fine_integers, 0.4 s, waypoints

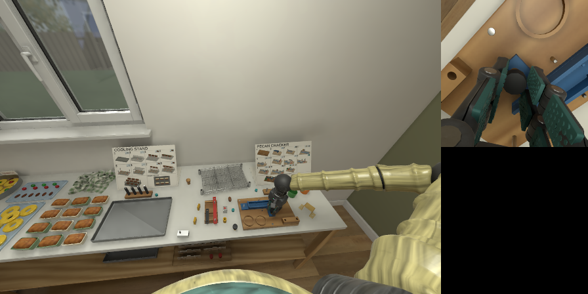R 489 -457 72, 0 0 -100, 95 30 0, 24. Base. Camera 134 -27 866, 77 -24 -60, -30 -95 0
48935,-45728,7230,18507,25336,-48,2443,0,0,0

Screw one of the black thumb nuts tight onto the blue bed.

48995,-45614,7274,27171,15723,-93,1649,0,0,-1
